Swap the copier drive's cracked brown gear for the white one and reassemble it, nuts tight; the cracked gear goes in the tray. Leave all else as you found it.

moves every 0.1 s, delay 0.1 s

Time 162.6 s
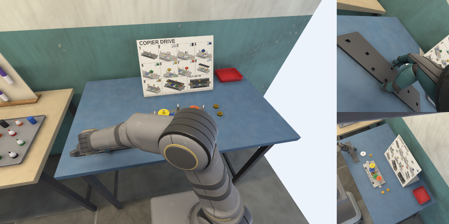C547 R436643336500600500484500599053t513507604i520572606m506573605e508558288 E491547

R501502500t501512500i499494500m500494500
Rt500504500i500498500m500498500
Rt500499500i500501500m500501500
R501501501t500499500
R501500501t500498500i500502500m500502500
R501497501t500498500i500503500m500503500
R501493501t500494500i500507500m500507500
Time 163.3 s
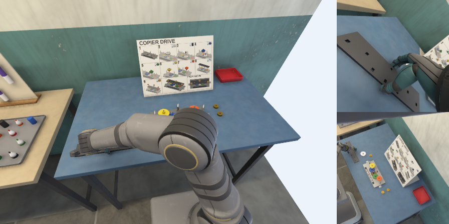C547 R436643336500600500483500599057t513504605i520574606m506574605e508558288 E491547

R501487500t500494500i500507500m500507500
R501482500t500496500i500503500m500504500
R501479500m500501500
R501483501
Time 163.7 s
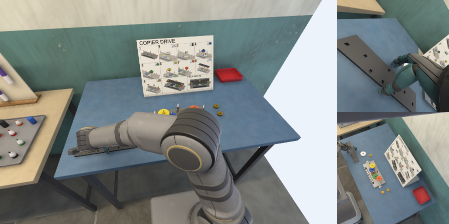C547 R436639335500600500483500599069t513499605i520580606m506580605e510557287 E491547

hold
hold
hold
hold
R503489502t500505500i500496500m500494501
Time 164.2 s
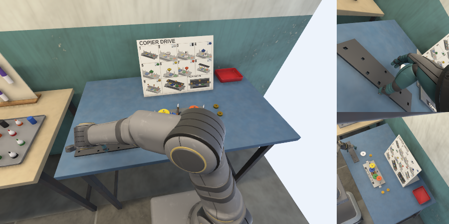C547 R436635335500600500484500599069t513499605i520580606m506580605e511556286 E491547

R506478504t500511500i500490500m500488501
R518467512501500500500t500512500i500489500m500488500
R530465520t500511500i500490500m500488500
R544472530501500499500t500509500i500491500m500495500
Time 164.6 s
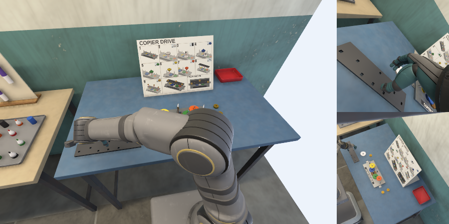C547 R439629337500600501483499599048t513509605i520570606m506569605e513555284 E491547

R552482535501500499500t500503500i500495500m500495500
R556492539t500503500i500496500
R557497539501500499500t500500499
R557499540501500499500t500507499i499495499m500496499
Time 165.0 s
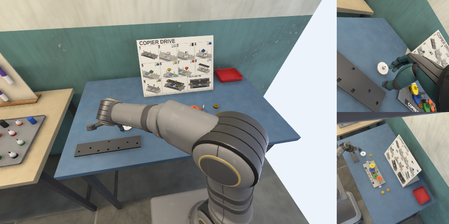C547 R455623349501600502483498599036t513514605i520563606m506563606e522551279 E491547

R558499539502500499500t500501500i500499500m500499500
R558499539t500501501
R557499539i500502500
R556500539501500500500
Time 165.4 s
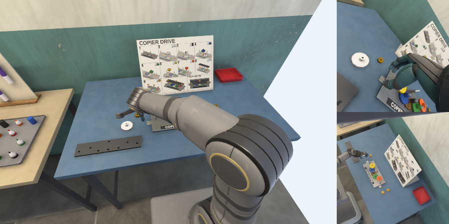C547 R474623361502600503483497598032t513517605i520561606m506562605e527550277 E491547

R553501537
R544505530
R533507522501500499500
R519507512
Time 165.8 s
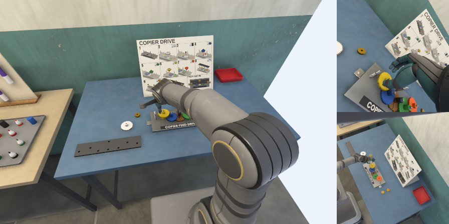C547 R490623373501600504483496598033t513517605i520562605m506562605e529550279 E491547

R509504506
hold
hold
hold
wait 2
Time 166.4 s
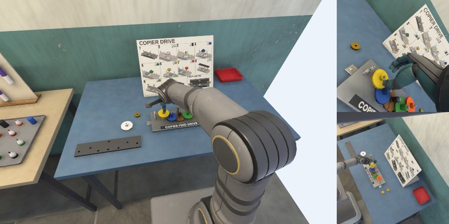C547 R494625375502600505483496598033t513517605i520562605m506562605e529551280 E491547

R500508500500500501500t500507500i500495500m500495500
R500515500
R500520500t500507500i500495500m500494500
R500519500t500506499i500495500m500494500
R500514500t500506500i500495500m500494500
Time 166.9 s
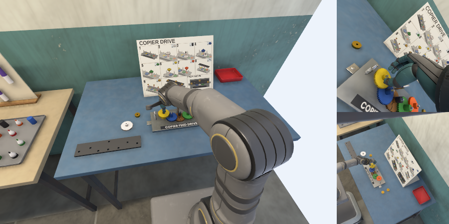C547 R494628375502600505483496598022t513523605i520558605m506557606e529551281 E491547

R500508500t500505500i500495500m500494500
Rt500505500i500495500m500494500
R501501500t500502500i500495500m500498500
Rt500503499i500499500m500498499
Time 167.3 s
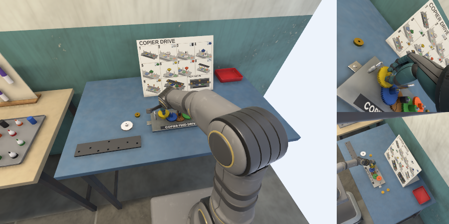C547 R493632375502600505483496598011t513528605i520552605m506551606e528551283 E491547

Rt500507498i500499499m500496498
Rt500511496i499498498m499494497
R501499501t500507498i499499499m499496498
R500490501t500505498i500499500
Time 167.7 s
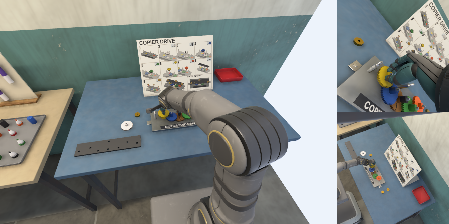C547 R494632375502600505483496598008t513529605i520550605m506550606e528551283 E491547

R500479501t499506498i500498500m500495498
R500469500t499507498
R501464500t499505499i500499500m500496499
R501462498t499506498m500496498
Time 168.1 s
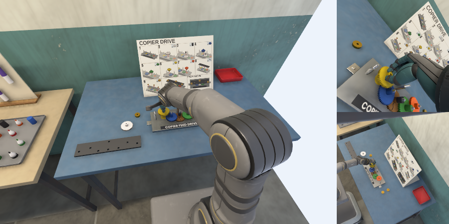C547 R494627375502600505483496598008t513530604i520550605m505550606e529551281 E491547

R500462494t500507498i500499499m500495498
R499470475i499498499
R497482454
R497497437
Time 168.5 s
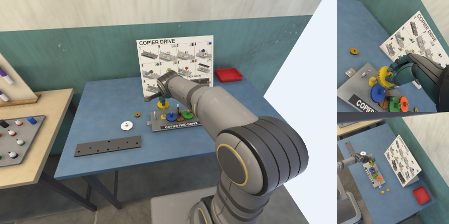C547 R493615372502600505483496598008t513530604i520550605m505551606e530550275 E491547

R496509432500501500500t500508498m500494498
R497525439t500509497m500494497
R497539449t500510497i500497499m499493497e501505463
R499549468
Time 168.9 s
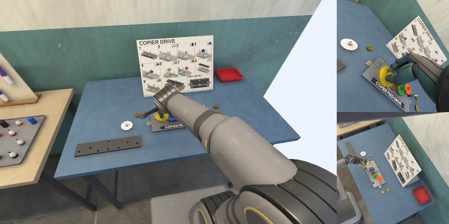C547 R492615354501600505483495598008t513530605i519550605m506551606e534550257 E491547

R500550484
R500541496t499508497
R500528500t499506498i500499500m500494498
R500514500
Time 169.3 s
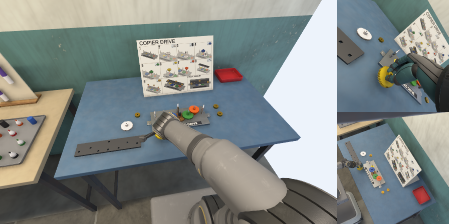C547 R492632343502600505484495599007t513530604i520549604m505551606e531550254 E491547

hold
hold
hold
hold
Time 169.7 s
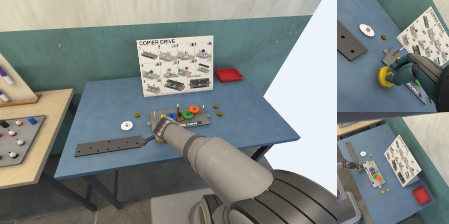C547 R491635343501600505484495599007t513530604i520549605m505551606e530550256 E491547

R501501501500498500500t499503499m500497499
R501501501500496500500t500499500i499500500m500499500
Ri500501500m500501500
R501500501t500499500i500502500m500502500
R501499501t500498500i501503500m500503500
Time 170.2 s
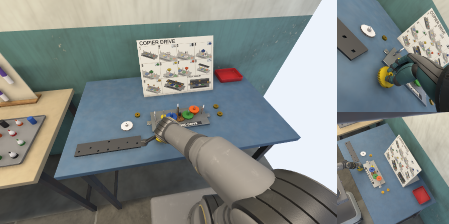C547 R492635343501600505481495598009t513529605i520550605m505551606e530550256 E491547

R500497501t500497500i500504500m500503500
R500489501t500490500i500509501m500508500
R501481504t499489500i500510500m500509499
R507474515i500507500
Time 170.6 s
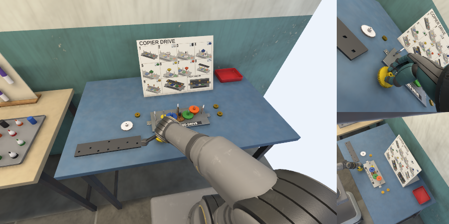C547 R492635343501600505480495598017t513525605i520555605m505555606e531550256 E491547

R512473528500501500500
R518479542m501501500
R521487550500502500500
R522495553500502500500
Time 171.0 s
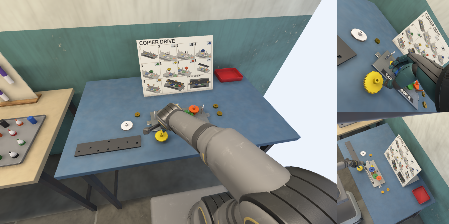C547 R494626350501600505481495598033t513517604i520561605m505562605e533550258 E491547

R521498551
R518500542
R514500532501501500500
R508500518
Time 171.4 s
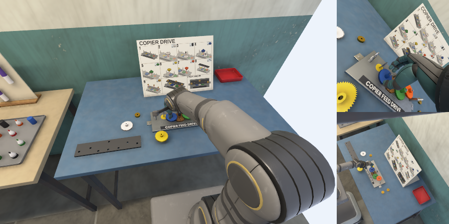C547 R501625367501600504483496598033t512516604i520562605m506562605e531549271 E491547

hold
hold
R501500501
hold
